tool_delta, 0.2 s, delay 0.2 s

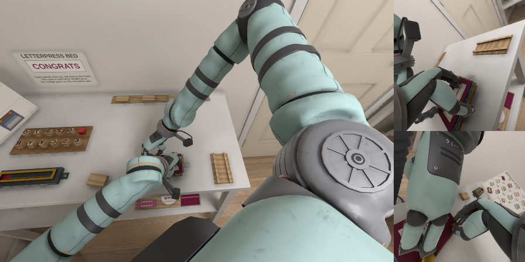R -120 545 309, -1 100 -2, -94 -2 -35, 9, tips 10 31 102, 18 52 105, 3 53 105. L -55 552 256, 0 100 2, -35 2 -94, 52, tips 13 -7 104, 18 -71 105, 3 -70 105. Base. Head -40 49. Camera 1415, 4 79 61, 100 -5 0

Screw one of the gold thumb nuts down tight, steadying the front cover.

R494498503501499465516t504490503i500505501m500503501 L498502507498501500502t500500500i500500500m500497501 B500500500 E500500
